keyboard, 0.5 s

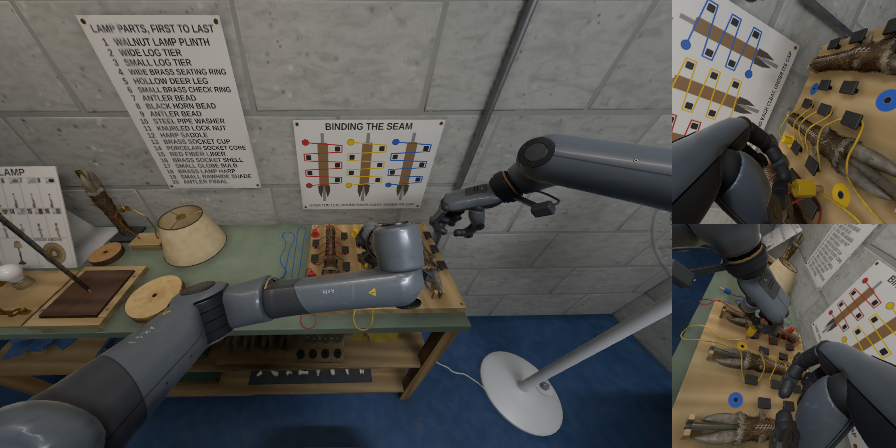R 271 362 396, 0 100 0, -90 0 44, 4, tips 18 32 107, 25 60 109, 6 44 75, -13 40 67. L 71 432 392, -37 91 19, -26 10 -96, 0, tips 16 -40 107, 24 -50 109, 6 -45 63, -14 -43 56. Base. Head 0 40. Camera 1285, 0 64 77, 100 0 0

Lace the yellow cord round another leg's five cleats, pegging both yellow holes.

L> d9 r3 s4 q16
